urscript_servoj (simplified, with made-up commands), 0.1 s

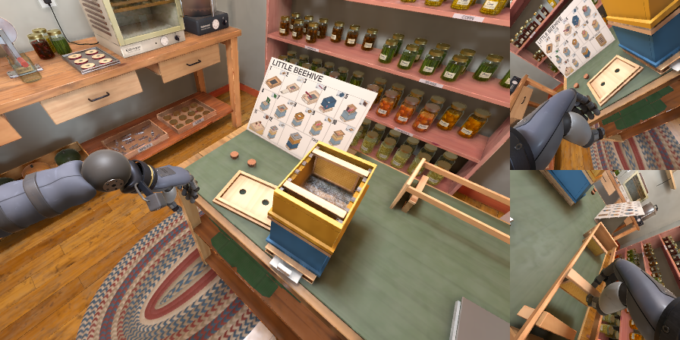R joints 69 105 -91 68 144 -58 -102, 327 -710 948, 16 -19 -97, 76 65 0, 5, tips 15 33 124, 16 61 125, 6 45 63, -10 43 56, -22 42 51. L joints 69 53 -79 115 64 -55 21, 500 128 934, 0 0 -100, -71 71 0, 24, tips 15 -27 124, 21 -66 125, 4 -66 125, -12 -67 122, -28 -68 109. Torso joints 708. Base. Camera 129 -9 1421, 69 -8 -72, -12 -99 0
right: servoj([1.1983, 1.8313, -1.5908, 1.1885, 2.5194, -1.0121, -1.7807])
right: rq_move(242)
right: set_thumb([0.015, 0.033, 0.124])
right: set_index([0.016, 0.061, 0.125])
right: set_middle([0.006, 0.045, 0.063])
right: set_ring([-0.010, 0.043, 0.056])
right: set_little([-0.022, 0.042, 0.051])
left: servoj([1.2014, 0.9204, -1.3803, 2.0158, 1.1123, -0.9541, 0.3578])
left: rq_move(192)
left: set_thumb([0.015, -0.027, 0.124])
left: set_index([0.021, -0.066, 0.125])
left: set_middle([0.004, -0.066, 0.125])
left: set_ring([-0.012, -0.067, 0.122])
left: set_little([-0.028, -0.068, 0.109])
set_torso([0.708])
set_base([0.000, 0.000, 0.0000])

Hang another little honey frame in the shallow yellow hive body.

right: servoj([1.1887, 1.8592, -1.4925, 1.2064, 2.4548, -1.0733, -1.7094])
right: rq_move(255)
right: set_thumb([0.016, 0.043, 0.121])
right: set_index([0.017, 0.051, 0.122])
right: set_middle([0.006, 0.045, 0.062])
right: set_ring([-0.011, 0.044, 0.055])
right: set_little([-0.021, 0.041, 0.051])
left: servoj([1.2009, 0.9226, -1.3800, 2.0183, 1.1114, -0.9534, 0.3585])
left: rq_move(193)
left: set_thumb([0.015, -0.028, 0.124])
set_base([0.000, 0.000, -0.0003])
